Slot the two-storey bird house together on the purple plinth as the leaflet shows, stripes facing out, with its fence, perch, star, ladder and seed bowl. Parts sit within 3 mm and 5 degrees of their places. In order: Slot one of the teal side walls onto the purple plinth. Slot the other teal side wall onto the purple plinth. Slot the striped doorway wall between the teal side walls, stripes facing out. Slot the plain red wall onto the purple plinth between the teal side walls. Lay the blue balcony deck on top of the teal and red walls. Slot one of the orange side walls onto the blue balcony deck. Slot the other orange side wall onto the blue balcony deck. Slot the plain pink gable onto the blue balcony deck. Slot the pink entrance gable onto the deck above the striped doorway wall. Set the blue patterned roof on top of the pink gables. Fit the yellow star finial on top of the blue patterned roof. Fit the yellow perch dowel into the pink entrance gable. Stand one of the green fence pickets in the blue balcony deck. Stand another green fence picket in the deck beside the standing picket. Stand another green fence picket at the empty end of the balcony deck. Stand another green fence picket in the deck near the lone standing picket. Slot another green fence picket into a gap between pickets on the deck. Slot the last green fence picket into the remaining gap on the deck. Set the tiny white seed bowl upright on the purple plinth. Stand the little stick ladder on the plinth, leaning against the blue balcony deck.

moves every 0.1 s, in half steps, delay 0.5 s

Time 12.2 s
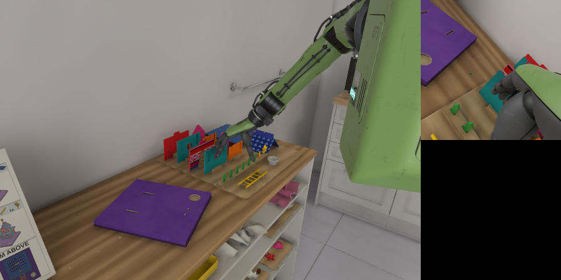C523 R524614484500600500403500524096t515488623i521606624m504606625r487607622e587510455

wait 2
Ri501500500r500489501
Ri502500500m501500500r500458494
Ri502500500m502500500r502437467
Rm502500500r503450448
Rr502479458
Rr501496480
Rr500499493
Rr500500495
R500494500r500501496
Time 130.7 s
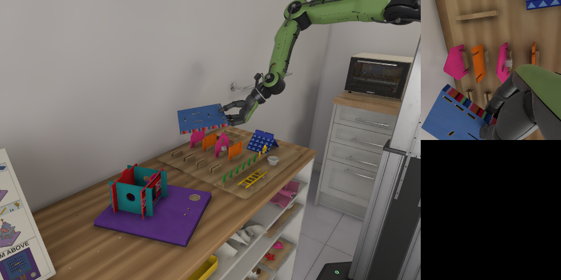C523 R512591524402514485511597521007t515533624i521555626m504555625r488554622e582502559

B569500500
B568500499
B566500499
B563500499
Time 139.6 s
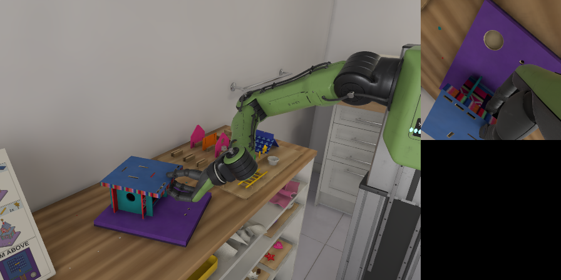C523 R475612438403496526498600507008t515532624i521555626m504555625r488554622e537571487

Rt500494500i500511499r500510500
Rt500498500r500507500
Ri500501500
hold
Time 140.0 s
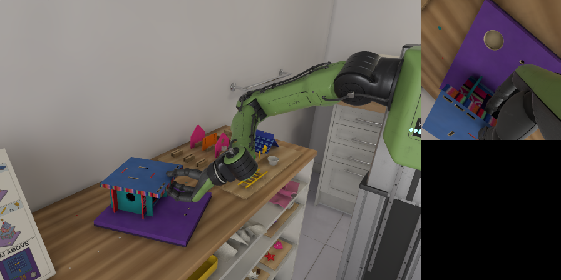C523 R475612438403496526498600507015t515529624i521559626m504559625r488558622e537571487

hold
hold
hold
hold
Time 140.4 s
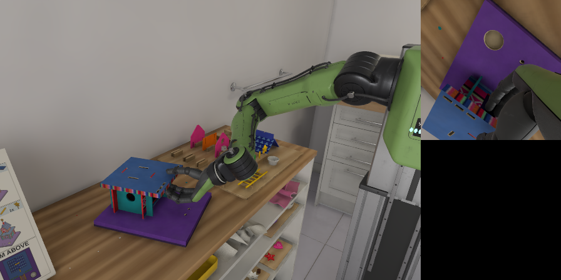C523 R475612438403496526498600507034t515522624i521571625m504571625r488570622e537571487

hold
R502502500
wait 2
R500500498
hold
R502500500500500500500
R516498496500498498500
R531498494497496496500
R537498493497496496500
R535498493497498496500
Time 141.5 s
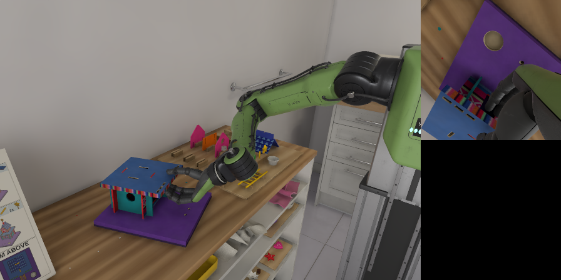C523 R476612438403497525498600507034t515522624i521571626m504571625r488571622e537571487

R522500495
R508500499500500498500
hold
hold
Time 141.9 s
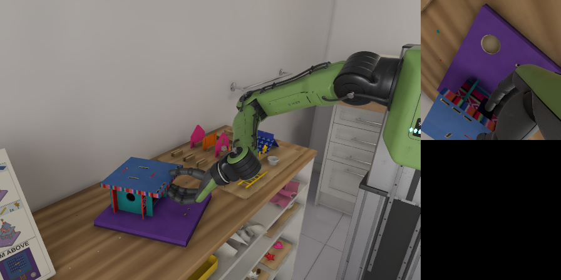C523 R479612437403498524500600507034t515522624i521571626m504571625r488571622e537571488

R500496500
R500482500e500482500
R500464500e500464500
R500452500e498452500
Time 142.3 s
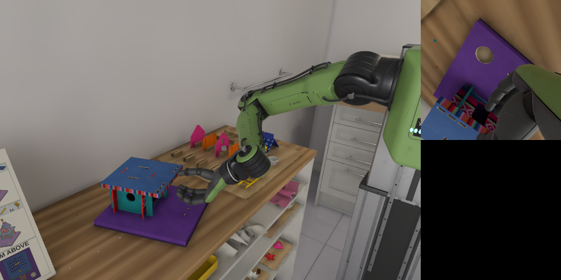C523 R484612436403500523501600506034t515522624i521571626m504571625r488571622e538571489

R500450500e498452500
R500450500e498452500
R498460500e500458500
R498476500e500474500
hold
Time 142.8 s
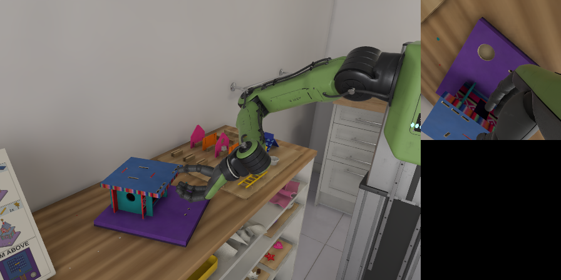C523 R484608436403500523502600506034t515522624i521571626m504571625r488571622e538567489

R502500500
hold
hold
hold
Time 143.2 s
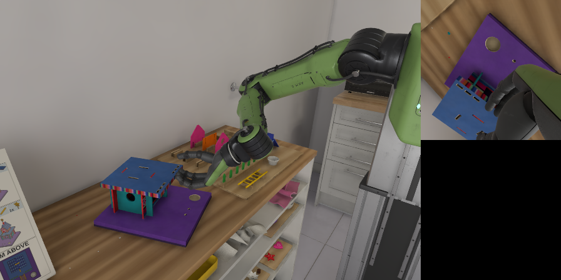C523 R484598436403500523502600506034t515522624i521571626m504571625r488571622e538557489

Rt500497501i501505501m500502500r500499499
R500500500t500486502i501516502m501511502r500487493
Rt500475501i502524501m502523502r501473477
Rt500471498i502528498m502529500r502471458
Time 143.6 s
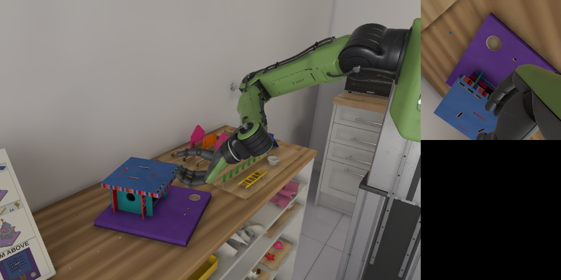C523 R484597436403500523502600505034t515522624i521571626m504571625r488571622e539556489

Rt500479497m502524498r501484454
Rr501496471
Rr501500490
Rr500501497
Rt500506502i500498501m500498500
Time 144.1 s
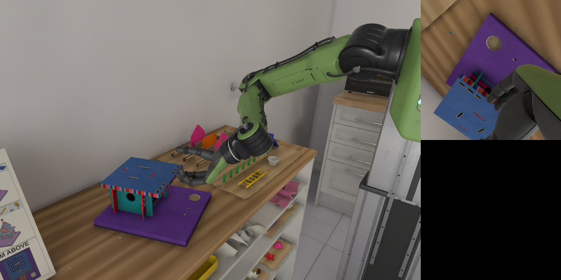C523 R483597436403500523502600505072t515503627i522592628m505588628r489549605e539556489

Rt500516502i500489501m500489500
Rt500516501i500489500m500488500
Ri501490500m500489500
Rt500507499i501491499m500488500
Rt500512500i500489500m500488500
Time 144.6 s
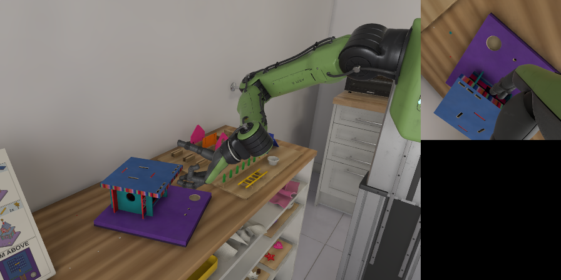C523 R483597436403500523502600505096t515488623i523604625m506606625r490540568e539556489

Rt500514500i500489500m500488500
Rt500512500i500488500m500488500
Rt500509500i500488500m500488500
Rt500509500i500487500m500487500
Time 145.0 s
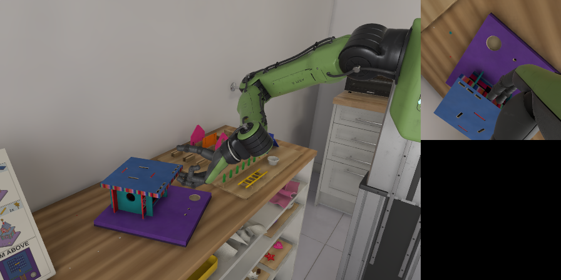C523 R483597436403500523502600505074t515504625i523592626m506594625r490541566e539556489

Rt500509500i500492500m500488500
Rt500503500i500494500m500494500
Rt500504500i500496500m500496500
Rt500502499i500498499m500498499
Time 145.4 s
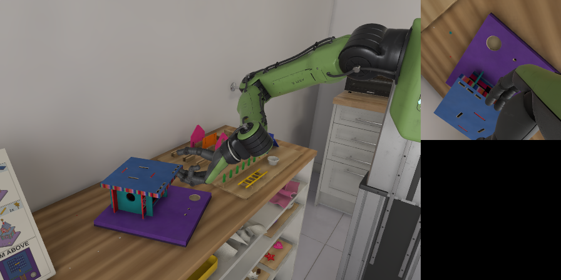C523 R483597436403500523502600505046t515518624i524578626m506579626r490541566e539556489

Rt501508498i499496499m500495498r500500498
Rt500501500i500499500m500499500r500499500
Rt500505499i500497499m500498499r500500499
Rt499498501i500502500m500502501r500500501
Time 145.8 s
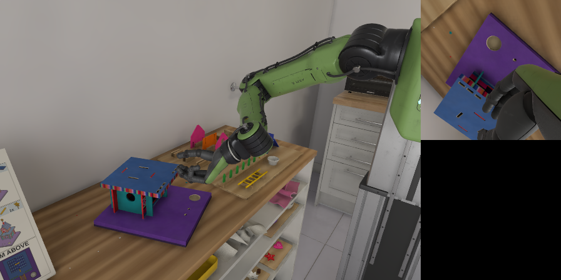C523 R483597436403500523502600505023t515527625i524566626m506565626r490541566e539556489

hold
Ri500502501
B496500500
B488500500
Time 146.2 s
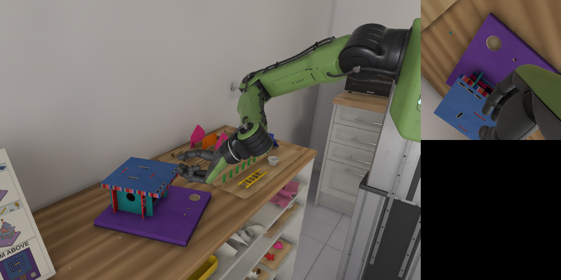C523 R483597436403500523502600505015t515532624i524561625m506561625r490540566e539556489

B477500500
B467500501
B458500501
B450500501
B443500502
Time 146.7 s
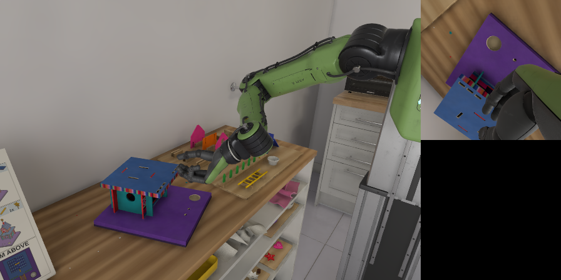C523 R484597436403500523502600506018t515531624i524563625m506563625r490540566e539556489

B438500502
B434500502
B432500502
B432500502
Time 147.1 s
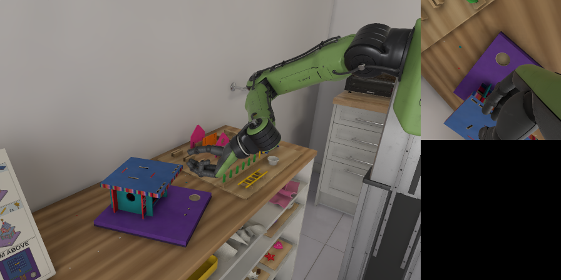C523 R492597446403500523502600506017t515531624i524563625m506563625r490540566e547556499

B433500502
B435500502
B440500502
B447500501
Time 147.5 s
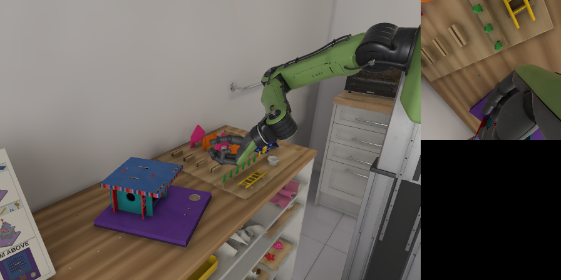C523 R508597467403500523502600506017t515531624i524563625m506563625r490540566e563556520

B454500501
B462500501
B472500501
B482500500
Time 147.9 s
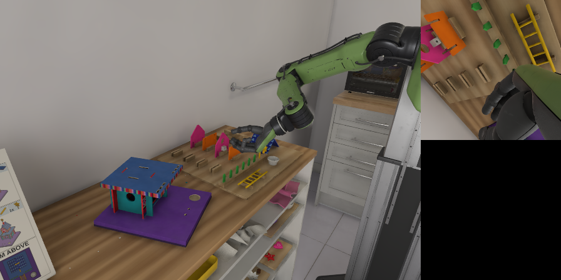C523 R525597489402500522502600505017t515531624i524563625m506563625r490540566e580556542

hold
hold
hold
hold
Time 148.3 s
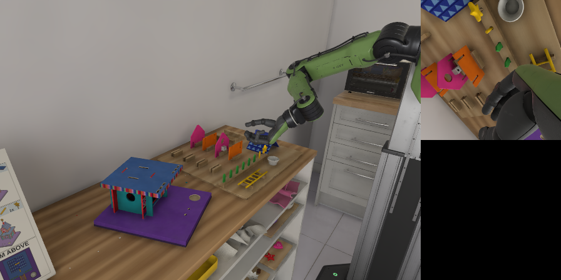C523 R538597505402500522502600505017t515531624i524563625m506563625r490540566e592556558

hold
hold
hold
hold
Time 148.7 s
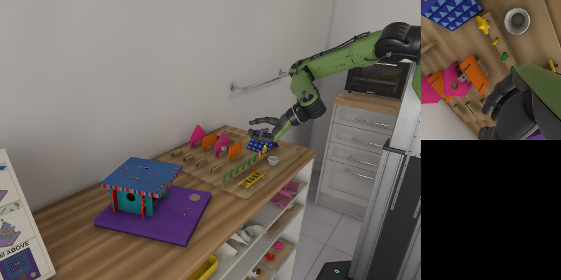C523 R541597509402500521502600505017t515531624i524563625m506563625r490540566e595556562

R480502489492500503500
R461504479481500507500
R441506469473500510500
R428506463467498510500
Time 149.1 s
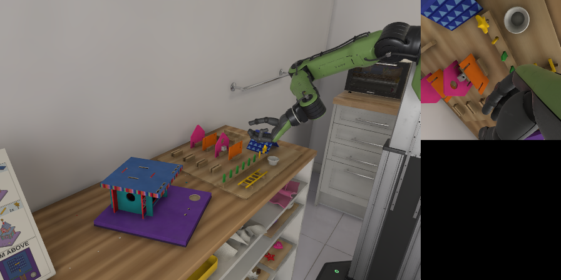C523 R540597509402500522502600505017t515531624i524563625m506563625r490540566e595556562

R424504462465498511500
R425500464465498511500
R427496465463496509500
R427492467463494509500
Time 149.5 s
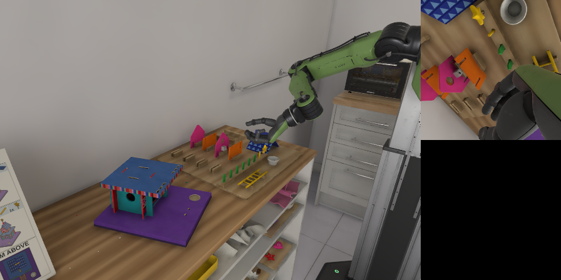C523 R536598506402500522499600499017t515531624i524563625m506563625r490540566e594557561

R428490471463494509500
R428488473463494509500
R430486477465492507500
R435484480465492507500
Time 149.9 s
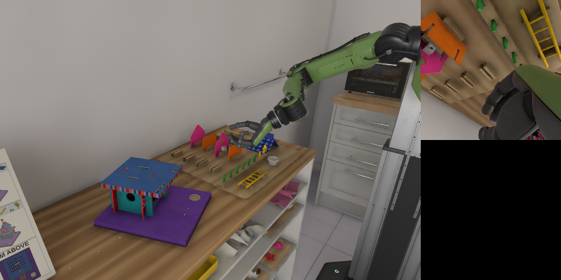C523 R520598498402498522492596474017t515531624i524563625m506563625r490540566e592559557

R437480484465490507500
R440480486464490505500
R442480490464488505500
R449482495464486503500
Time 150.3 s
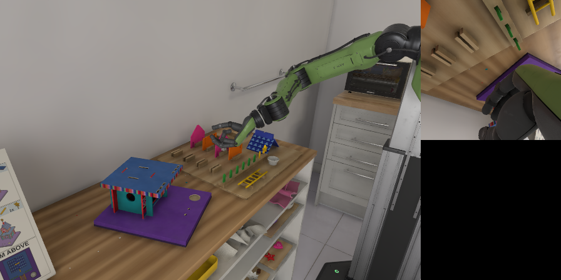C523 R505596492402498519488585448018t515531624i524563625m506563625r490540566e589560554

R454482500466484503500
R460482505468484500500
R467484510467482498500
R476488515469478496500
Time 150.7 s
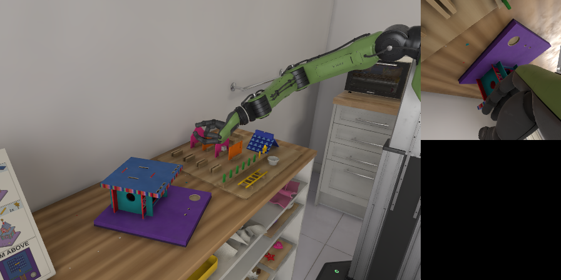C523 R491593488401498514488568427018t515531624i524563625m506563625r490540566e587559551

R489494524473476494500
R500498530477474491500
R513504535482472486500
R525510539486472484500
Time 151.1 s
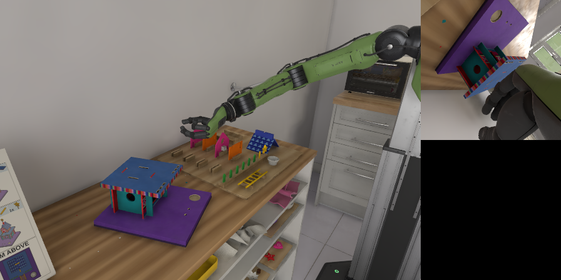C523 R481589487400499503497547412018t515531624i524563625m506563625r490540566e585557550

R536516542491470481500
R544520545497472478500
R552522543501472476500
R556522541504474473500
